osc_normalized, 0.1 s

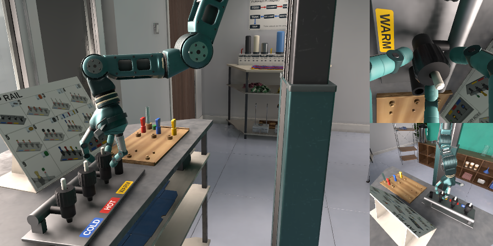R 420 165 101, 28 -11 -95, 88 -36 30, 51, tips 0 -34 152, 29 17 152, -29 17 153. Base. Camera 43 930 439, 18 -94 -29, -98 -18 -3

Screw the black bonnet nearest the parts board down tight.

[0.002, -0.005, 0.001, 0.004, -0.002, 0.326, 0.31, 0.000, 0.000, 0.000, 0.000, 0.000, 0.000, 0.000, 0.000, 0.000, 0.000, 0.000, 0.000]
